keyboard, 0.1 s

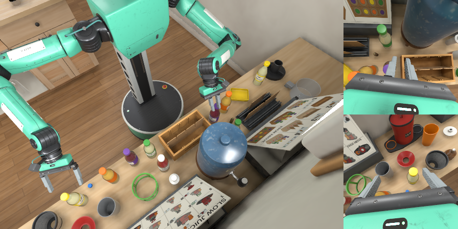R -468 809 131, 18 71 -68, -97 3 -22, 110. L 168 825 485, 22 85 -48, -90 -1 -43, 22. Camera 1055, -5 88 48, 100 5 0

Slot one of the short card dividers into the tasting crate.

L> d8 w2 q4
